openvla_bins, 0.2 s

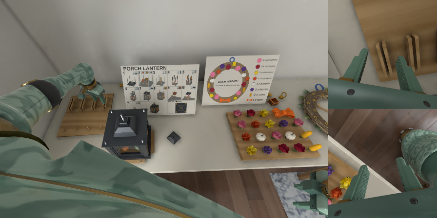R 449 289 472, 0 56 83, -51 71 -49, 48. L -376 -52 832, 1 57 82, -92 -31 22, 49. Base. Head 24 55. Camera 754, 0 -57 -82

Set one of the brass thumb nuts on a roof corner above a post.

128 128 128 128 128 128 112 128 128 128 128 128 128 113 115 159 119 128 128
